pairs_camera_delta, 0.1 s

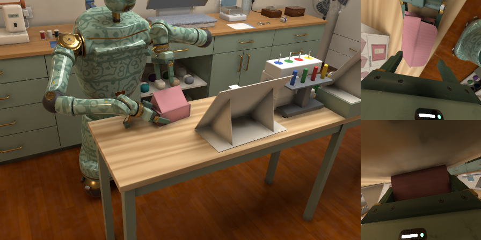R -95 -19 1433, 65 18 74, -62 -43 65, 105. L -70 -186 1425, 9 93 36, -62 -23 75, 90. Base. Camera 1515, 5 -85 -52

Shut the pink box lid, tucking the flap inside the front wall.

R: position x=+0 y=+1 z=+1 rotation rx=+0.1 ry=+0.0 rz=+0.0 grip=-6 | L: position x=+2 y=+15 z=+6 rotation rx=+0.0 ry=+0.4 rz=+0.3 grip=-3 | base forward=+0 left=+0 turn_left=+0.0
